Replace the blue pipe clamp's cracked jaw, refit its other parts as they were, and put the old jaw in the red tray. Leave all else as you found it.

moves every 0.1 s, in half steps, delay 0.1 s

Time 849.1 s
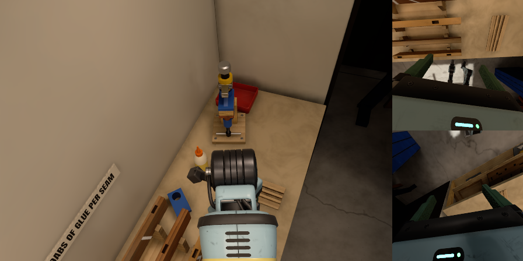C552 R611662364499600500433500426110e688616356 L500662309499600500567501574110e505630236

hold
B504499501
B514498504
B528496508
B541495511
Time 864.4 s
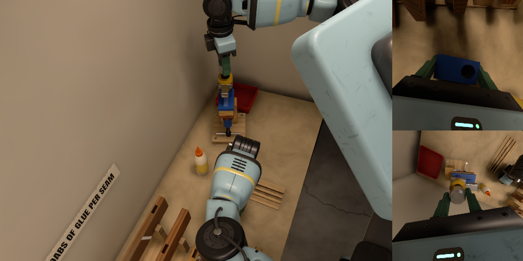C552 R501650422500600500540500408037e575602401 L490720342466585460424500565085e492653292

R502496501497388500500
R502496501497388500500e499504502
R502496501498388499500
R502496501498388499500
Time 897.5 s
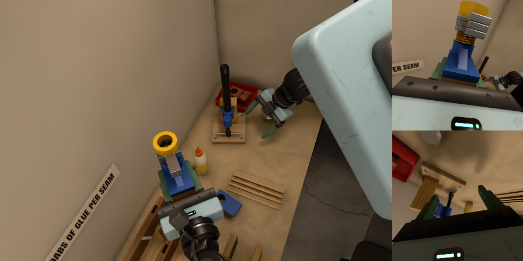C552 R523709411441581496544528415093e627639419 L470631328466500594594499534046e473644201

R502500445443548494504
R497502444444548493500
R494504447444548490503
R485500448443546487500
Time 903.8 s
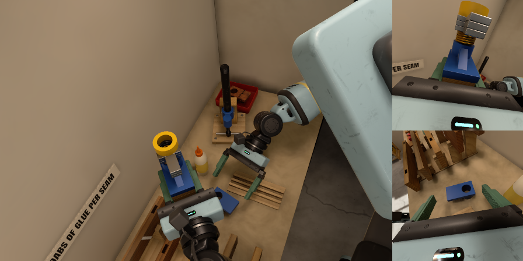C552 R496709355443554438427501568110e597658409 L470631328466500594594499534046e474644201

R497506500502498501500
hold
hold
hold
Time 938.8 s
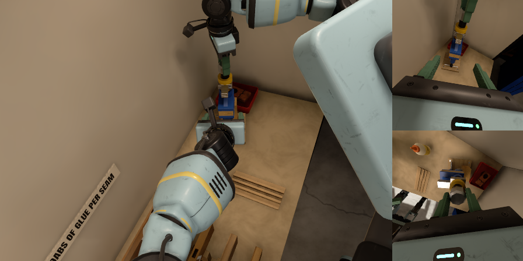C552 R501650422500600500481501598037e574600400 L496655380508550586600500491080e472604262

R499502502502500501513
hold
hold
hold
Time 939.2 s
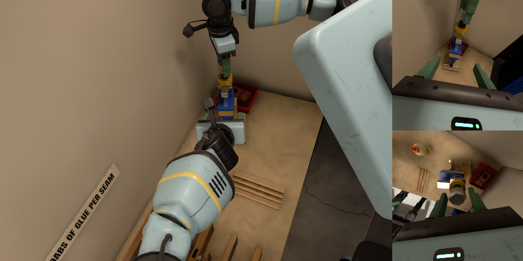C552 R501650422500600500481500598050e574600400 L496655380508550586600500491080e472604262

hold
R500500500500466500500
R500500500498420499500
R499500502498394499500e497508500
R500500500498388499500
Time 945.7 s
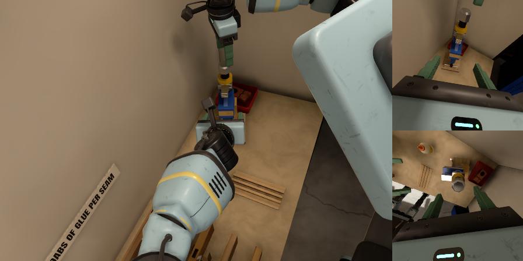C552 R503636421500600501477499597073e576594399 L496655380508550586600500491080e472604262

R588490462500468500500
R590490458498466499500
R589490460498468499500e591492527
R576494465498472499504e578494518
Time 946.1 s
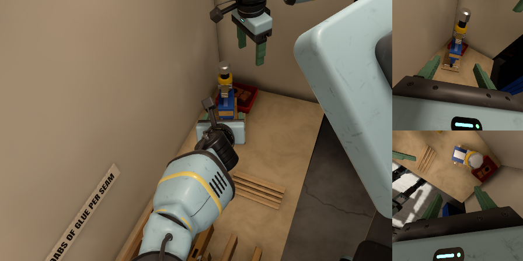C552 R524633411500600501453499588076e602589409 L496655380508550586600500491080e472604262

R558496473498478499500
R536496484498488499500
R515500493
hold
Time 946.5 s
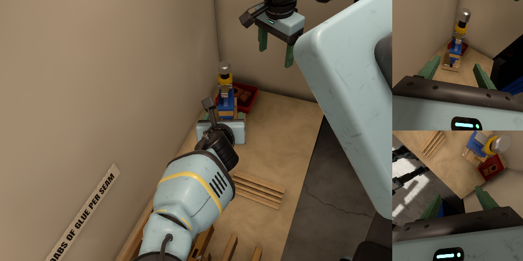C552 R535632406500600500442500581080e610589411 L496655380508550586600500491080e472604262

hold
hold
R500500500500498500500
hold
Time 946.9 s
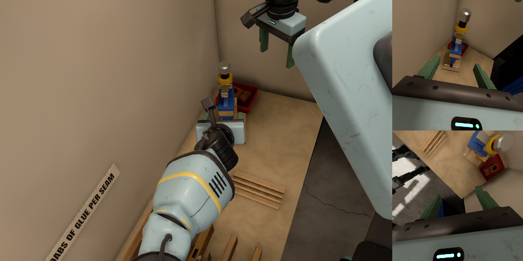C552 R535632406500600500442500581080e610589411 L496655380508550586600500491080e472604262

hold
hold
hold
hold
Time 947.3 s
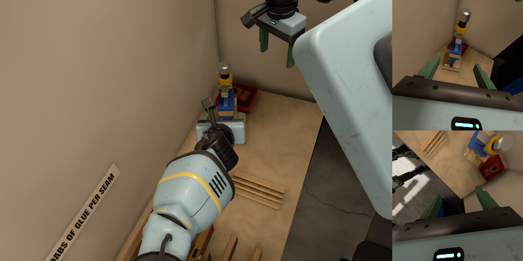C552 R535632406500600500441500581080e610589411 L496655380508550586600500491080e472604262

hold
hold
hold
hold
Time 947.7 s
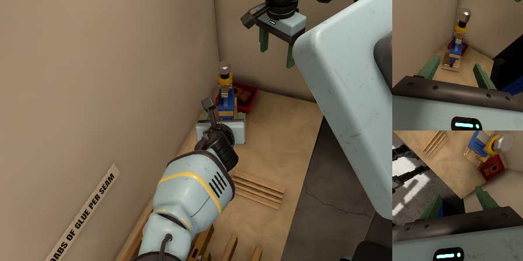C552 R535632406500600500441500581080e610589411 L496655380508550586600500491080e472604262

done
